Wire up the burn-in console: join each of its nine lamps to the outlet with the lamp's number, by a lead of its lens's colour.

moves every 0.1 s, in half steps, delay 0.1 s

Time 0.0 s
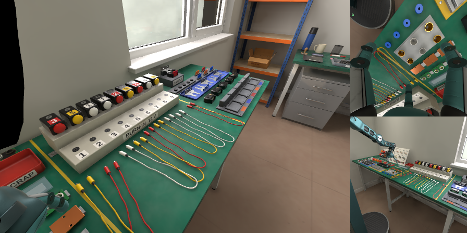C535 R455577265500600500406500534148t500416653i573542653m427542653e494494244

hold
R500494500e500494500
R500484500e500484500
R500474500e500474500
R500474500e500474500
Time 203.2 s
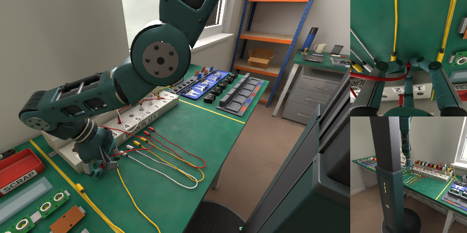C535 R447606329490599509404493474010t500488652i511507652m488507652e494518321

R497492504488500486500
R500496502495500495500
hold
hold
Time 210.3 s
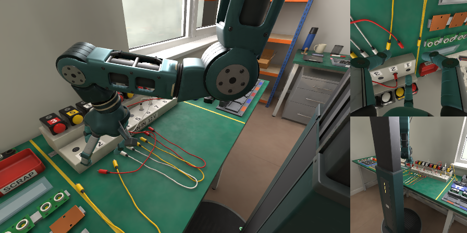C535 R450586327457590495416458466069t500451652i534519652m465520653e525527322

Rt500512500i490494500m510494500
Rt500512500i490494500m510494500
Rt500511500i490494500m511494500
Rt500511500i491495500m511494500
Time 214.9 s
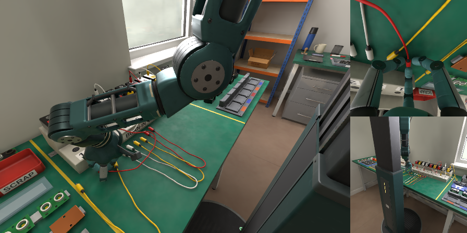C535 R447608327473596505436486425018t500483653i515509653m486508652e512525319

R496504501500500502500t500505500m499500501
R498504502501500506500t500501499i499499499m500500501
R498502502501500508500t500503498i496498497m503498498
R498500502501500506500
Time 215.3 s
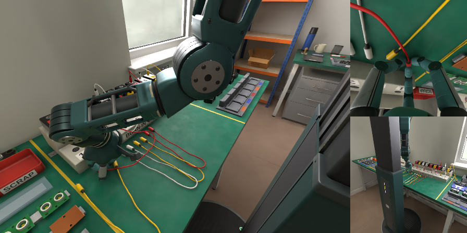C535 R447608328469595506437484424013t500485652i513507652m487507652e514525319

R498498500500500500500
R496496499498500487500i497498499m502499499
R494492501496500477500
R491490503495500471500
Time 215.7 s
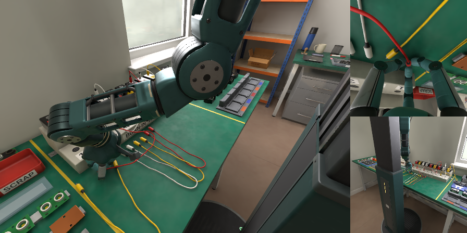C535 R446607328473596505436486424012t500485652i512507652m488507651e512525319

R491490503494500468500
R492490501494502468500
R494492501495502473500
R498494502497500481500
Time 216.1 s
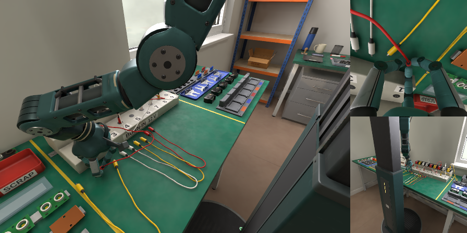C535 R445606328495600501434497425012t500486652i512507652m488507651e498520319

hold
hold
hold
R510466502500492500500
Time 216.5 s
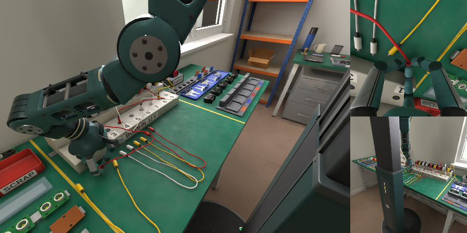C535 R445605328500600500434500425012t500486652i512507652m488507651e492517319

R522432502500484498500
R535414510502476500500
R544414526501470504500m502498499
R552418548499468504500t500504498i496497498m503498499
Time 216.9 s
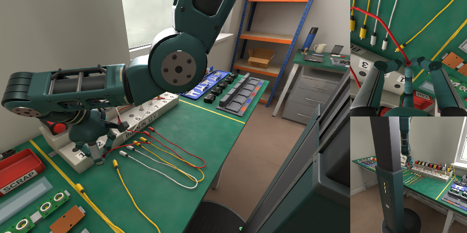C535 R451590330499600501446500416012t500486652i512507652m488507651e507523320

R553426567502470500500m503498499
R553434577505476495500
R550438580506480489500
R548440580506482489500
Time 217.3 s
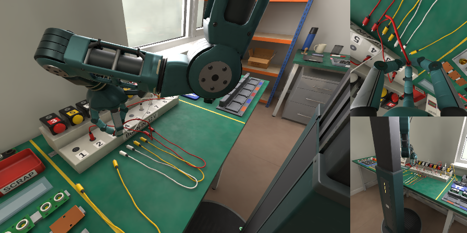C535 R462576345502600502462503408011t500486652i512507652m488507651e519526322

R544440583504480491500
R526448590503476492500
R497460597503474492500
R470470600503474494500
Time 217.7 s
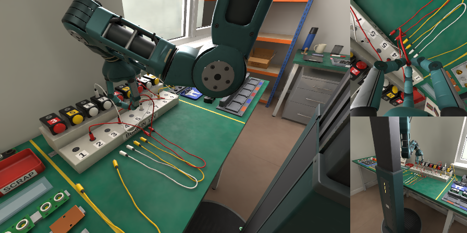C535 R467565363506600504478506403011t500486652i512507652m488507651e520526325

R457476602503476494500
R453478601503476494500
R455478602503476494500
R450484597501476496500
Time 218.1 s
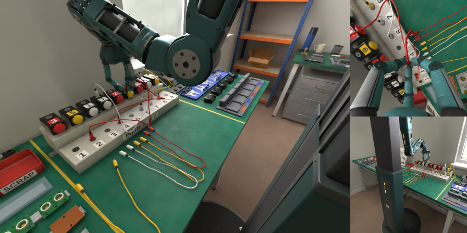C535 R458560384510599507495507400011t500486652i512507652m488507651e508523334

R439492591501476496500
R428504584503476496500
R421516577503476496500
R425536568500482498500
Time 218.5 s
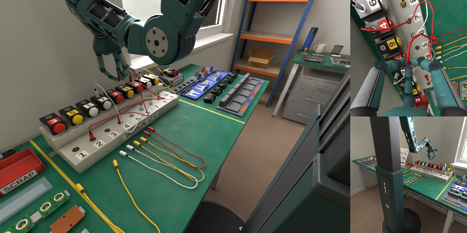C535 R447560400512599509510507401011t500486652i512507652m488507651e499518342

R435562555500488500500
R457568537
R481552515
R494528501
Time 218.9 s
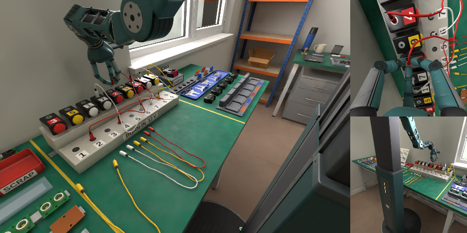C535 R436572410513599509517507402011t500486652i512507652m488507651e486507352

Rt500502499i497497498m502498499
Ri497498498m501499499
Rm501499499
Ri498498499m501499499
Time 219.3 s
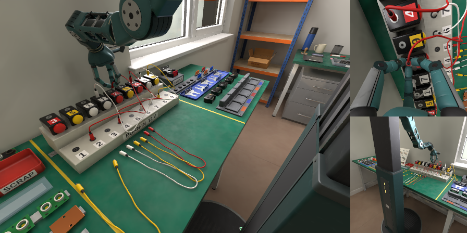C535 R436573410512599510517507402012t500486652i512507652m488507651e486507352

Ri498498499m501498499
R500502498
R499504496
R495508495
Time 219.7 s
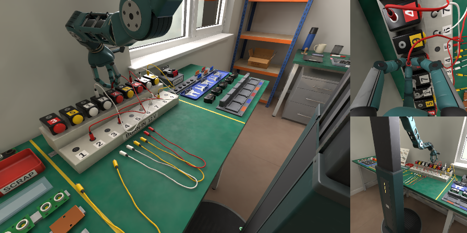C535 R436574410512599509517507402012t500486652i512507652m488507651e486508351

R492508497
R494508497
R496504497
R495500495
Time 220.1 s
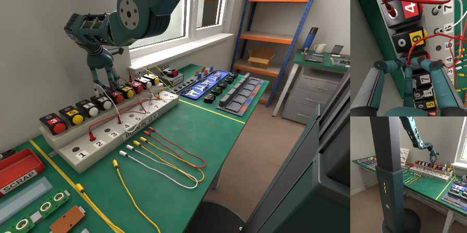C535 R434575409512599510517507402011t500486652i513507652m488507651e485507351

R493498493497500504500
R493500493495500507500i497497499m500499500
R495500495492500509500
R496500497492500509500i498497499m501500500
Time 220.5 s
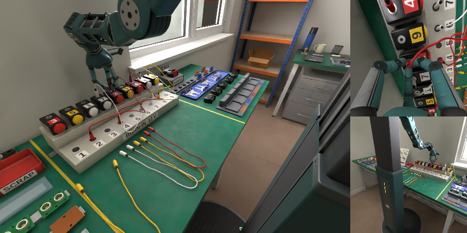C535 R433575408508599507517505402010t500486652i512507652m489506651e486507351

R498500500490500512500
R498502500490500512500
R498500500492500509500i498497499
Ri498497499
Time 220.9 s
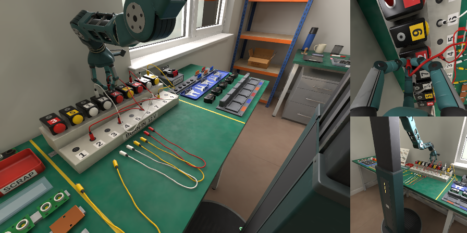C535 R432575407501600500516500401010t500486652i512507652m489506651e489509352

Ri498497499
Ri498497499
Rt500503499i497496498m503498499
R500502500t500508497i490493494m509494495
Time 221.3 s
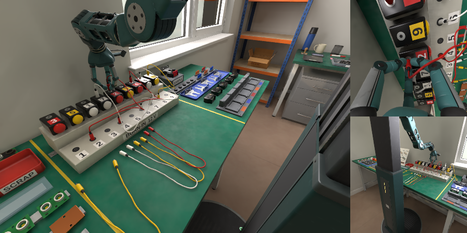C535 R432575407500600500516500401010t500486652i512507652m489506651e489509352

Rt500514494i483489489m516491490
R500502500t500514493i482488488m516490489
R500504500i483489488
R498506498i483489488
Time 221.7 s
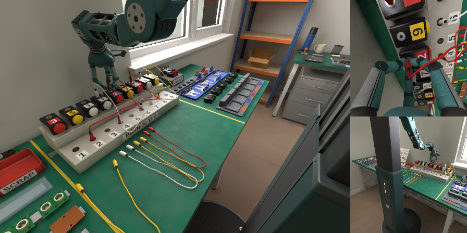C535 R432575407500600500516500401006t500488651i511506651m491505650e489509352

R498508498t500515492i482488487m517490488
R500514498t500517490i479487485m519489486
R500520500t500519489i477485483m521487484
R500526498t500520488i476485481m522487482
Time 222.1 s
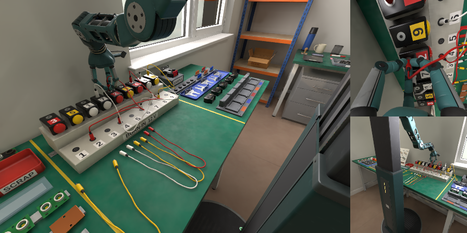C535 R432576407500600500516500401006t500488651i510506651m491505650e488508352

R500528498i476484481
R500526498i476485482m522487483
Rt500519489i476485482
Ri476485482
Ri476485482
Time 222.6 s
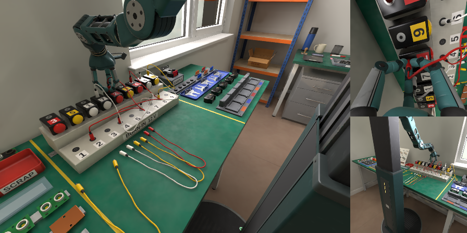C535 R432578407500600501516501401005t500489651i510506651m492505649e488508353

Ri476484482
R500508498i476484482
R501498496i476484482
R500498498i476484482
Ri476485482
Ri476484482
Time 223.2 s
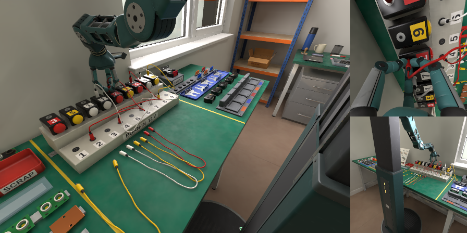C535 R432577407500600500516500401006t500488651i510506651m492505649e488508352

Rt500517490i479486485m519488486
Rt500518490i478485484m520488485
Rt500515492i482487487m517490488
R502500500t500511494i487491491m512492492
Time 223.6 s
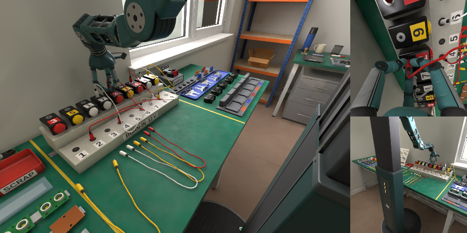C535 R432577407500600500516500401006t500488651i510506651m491505649e488508352

Rt500504498i495497497m504497497
Rt500499500i501500500m499500500
Rt500499500
R500502500t500499500i501501500m499501500
Rt500498500i502501500m499501500
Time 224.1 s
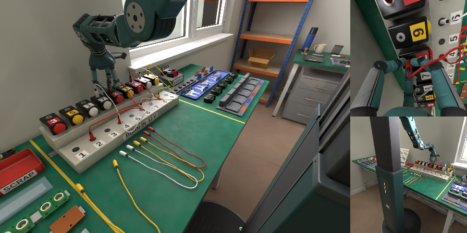C535 R432577407500600500516500401011t500486652i512507651m489506650e488508353

Rt500494500i505503500m495503500
Rt500492500i506504500m492505501
Ri506503501m493504502
hold
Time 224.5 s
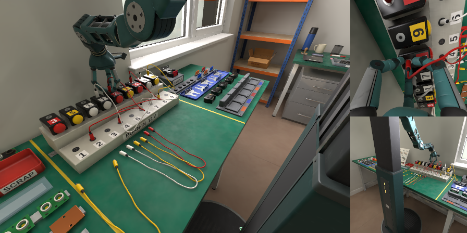C535 R432577407500600500516500401025t500478652i518510651m483510651e488508353

R500492500t500499501
R500458500m499501501
R503422496t500502500i498499500m501499500
R508414479500492500500t500503500
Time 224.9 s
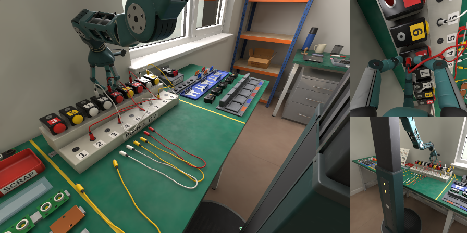C535 R432569407500600500516500401028t500477653i519511652m481511652e489509352

R518430458498484500500t500506498i493496497m508496497
R528456434498474500500t500502500i499499500m501499500
R536480415498468500500t500503499i496498499m504498499
R540494404496464499500t500511495i487492493m513493493
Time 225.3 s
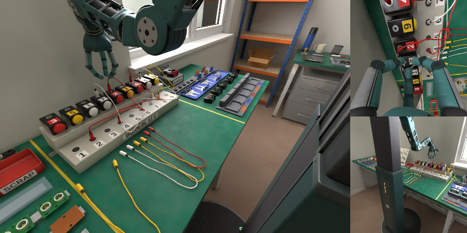C535 R437559395500600500532500405019t500482652i515509651m485509651e497517344

R540498402496464499500t500501500i499499500m501499500
R536506405496464501500t500507497i492495496m509495496
R532518404496462501500t500494503i507504504m493504504
R523530407496462499500i506504504
